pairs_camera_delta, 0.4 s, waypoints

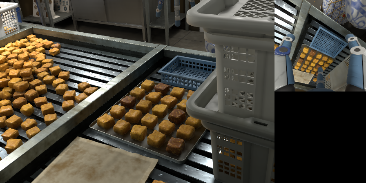R 150 -288 1138, 10 85 51, 82 22 -52, 142, tips 0 -82 147, 71 41 147, -71 41 147. Base. Camera 590, -10 -85 -51

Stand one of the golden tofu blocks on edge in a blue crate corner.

position x=+6 y=+50 z=+30 | base forward=+0 left=+0 turn_left=+0.0
